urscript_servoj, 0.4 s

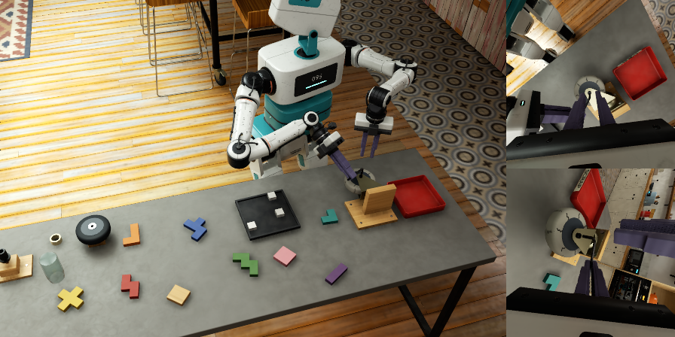R joints 69 41 -79 135 -161 84 -14, 510 -84 1001, 84 19 -51, 50 12 86, 5. L joints 102 7 -81 72 -82 103 -156, 486 -1 1057, 0 0 -100, 68 73 0, 24. Torso joints 354. Base. Camera 1456 -1081 2342, -61 37 -70, 52 86 0
servoj([1.2001, 0.7230, -1.3817, 2.3590, -2.8172, 1.4748, -0.2366]) # right
rq_move(245) # right
servoj([1.7781, 0.1203, -1.4207, 1.2510, -1.4245, 1.8008, -2.7298]) # left
rq_move(206) # left
set_torso([0.354])
set_base([0.000, 0.000, 0.0000])

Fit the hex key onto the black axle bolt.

servoj([1.1923, 0.7228, -1.3911, 2.3554, -2.8278, 1.4729, -0.2383]) # right
rq_move(254) # right
set_base([0.000, 0.000, 0.0003])
